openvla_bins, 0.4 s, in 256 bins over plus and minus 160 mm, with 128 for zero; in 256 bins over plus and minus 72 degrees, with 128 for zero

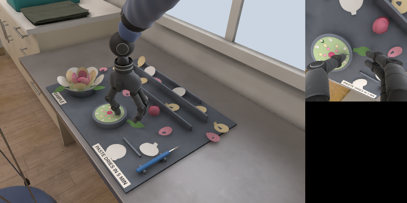R -90 41 904, 0 81 59, 93 22 -30, 55, tips 0 -41 177, 15 37 178, -15 37 178. Base. Camera 634, 3 -80 -60

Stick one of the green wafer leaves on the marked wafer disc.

128 122 124 128 128 128 87 128 129 128 128 128 128 128 128 128 128 128 128
